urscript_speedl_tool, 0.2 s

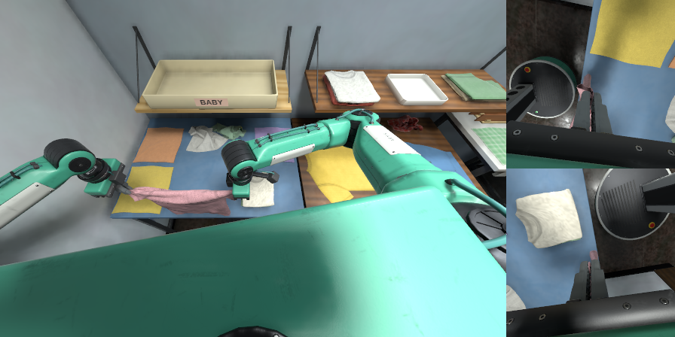R -32 550 222, 1 100 -1, 0 -1 -100, 3. L -440 550 230, 0 100 0, 0 0 100, 4. Base. Camera 847, 0 87 50, 100 0 0

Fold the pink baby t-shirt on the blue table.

speedl(in_tool([-0.002, -0.045, 0.079, 0.00, 0.00, 0.00]), a=5) # right
rq_move(253) # right
speedl(in_tool([0.002, 0.045, 0.081, -0.04, 0.03, 0.00]), a=5) # left
rq_move(251) # left
set_base([0.000, 0.000, 0.00])
